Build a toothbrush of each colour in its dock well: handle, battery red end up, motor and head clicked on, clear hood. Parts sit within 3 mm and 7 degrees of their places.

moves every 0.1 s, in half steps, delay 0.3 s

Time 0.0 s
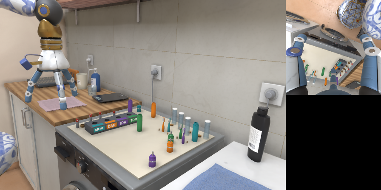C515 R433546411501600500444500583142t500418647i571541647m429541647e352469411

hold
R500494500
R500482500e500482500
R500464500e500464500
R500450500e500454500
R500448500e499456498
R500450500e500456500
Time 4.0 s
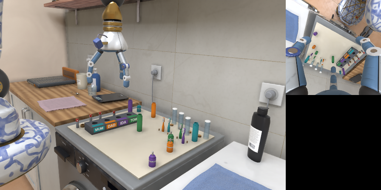C515 R477535429500600500436500577122t500431647i559534647m440534647e401453414

R532556584502508499500t500507500i491495500m509495500
R532556584502510499500t500508500i491494500m509494500
R530558585502510499500t500508500i490494500m510494500
R532558584501508497500t500508500i490494500m510494500
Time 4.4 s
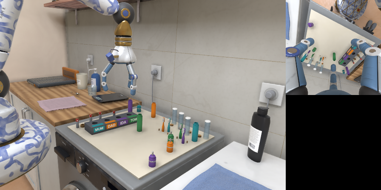C515 R484546447500600500441500580101t500439647i549528647m451528647e411458428

R531558583499508498500t500508500i490494500m510494500
R531558583502508499500t500508500i489494500m511494500e538554564
R530560581502508499500t500510500i489494500m511494500
R529560577502508499500t500512499i495497499m505497499
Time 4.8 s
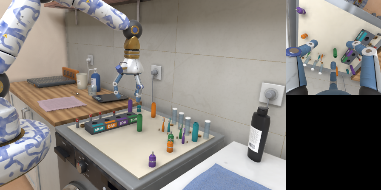C515 R490558464500600500446500584076t500449647i538522647m462522647e420467441

R524554566502506499500t500512499i495497499m505497499
R521546550502504499500t500513500i497498500m504498500
R511536530t500503499i494496498m507496498
R507526515502502499500t500512496i480488492m520488492
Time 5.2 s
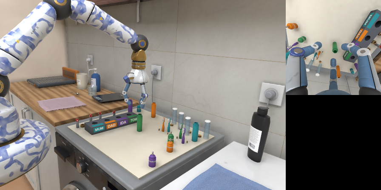C515 R496571481499600500451500587052t500461647i527516647m472516647e428479453

R502514504t500503500i499500500m500500501
Rt500510498i492496497m508496497
Rt500498502i510506504m490506504
hold
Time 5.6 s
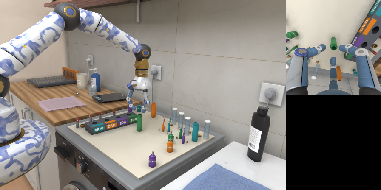C515 R499578487499600500452500588026t500473644i516509643m485509643e431484455

R502502499
R502516499t500498501
R500532500
R500540500
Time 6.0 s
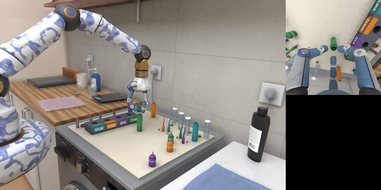C515 R499578487500600500452499588036t500473646i522513646m478513646e431484455

R501536502
R500528500
R498522501
hold
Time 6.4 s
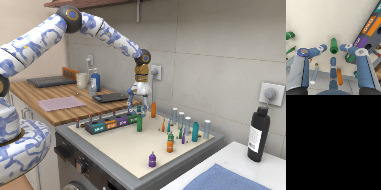C515 R499585487500600500452500588040t500472647i524514647m476514647e432487457

R500504500
hold
Rt500505500i496497500m505497500
hold
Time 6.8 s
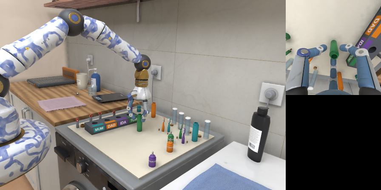C515 R499588487500600500452500588040t500472647i524514647m476514647e433488457

Rt500505500i496498500m505497500
Rt500505500i495498500m505497500
Rt500505500i496498500m505497500
Rt500505500i496497500m505497500
Rt500505500i496497500m505497500
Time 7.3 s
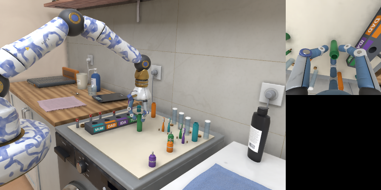C515 R499588487500600500452500588030t500477647i520512647m481511647e433489457

Rt500505500i499500500m501500500
Rt500503499i495498498m505497498
Rt500506496i490495494m510494494
Rt500510495i485491492m515491491
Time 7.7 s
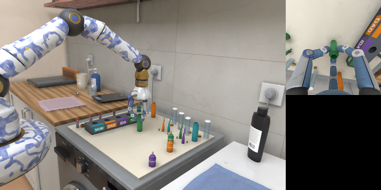C515 R499588487500600500452500588021t500482647i517510647m484509648e433488457

Rt500510494
Rt500510495
Rm514493493
hold
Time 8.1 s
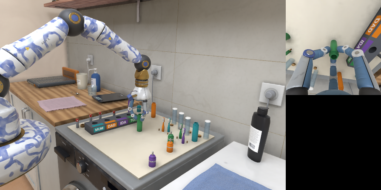C515 R499588487500600500452500588019t500483646i516509646m486508646e433489457

hold
R500482500
R499466503
R490458518
R483460539e478496514
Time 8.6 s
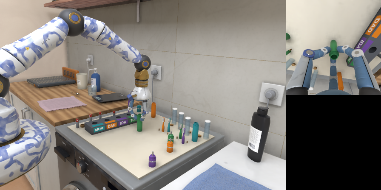C515 R499588487500600500452500588018t500484646i516509646m486508646e433488457

R471462566498500501500
R462464585499500503500
R459472593
R460480591499500503500
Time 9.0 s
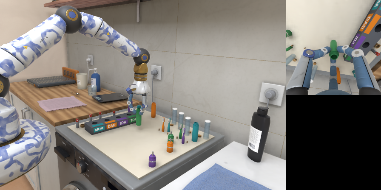C515 R496580492500600500452500588018t500484646i516509646m486508646e429487459

R465490578
R473502561501500502500
R485514535
R493520514m514494493
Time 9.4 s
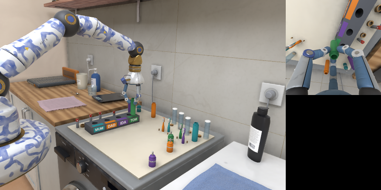C515 R488574511498600499452500588018t500484646i516509646m486508646e426492465

R499514503
hold
hold
R500500500
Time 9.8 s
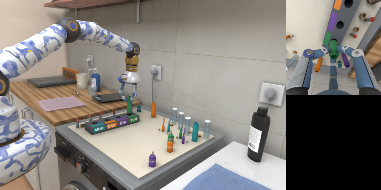C515 R485577518497600499452499588018t500484646i517509646m486508646e426495467

R497504499502500499500
R495508498504500498500
R495510498504500498500
R497510499
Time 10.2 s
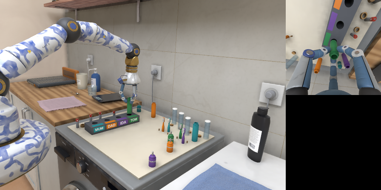C515 R485578518498600500452499588018t500484646i517509646m486508646e426495467

R500512500
R500512500
R500512500
R500510500
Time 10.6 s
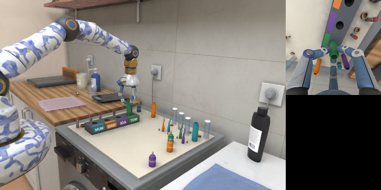C515 R484581518498600502452498588018t500484646i517509646m486508646e425494467

R502510499
R500512500
R500512500
R500510500
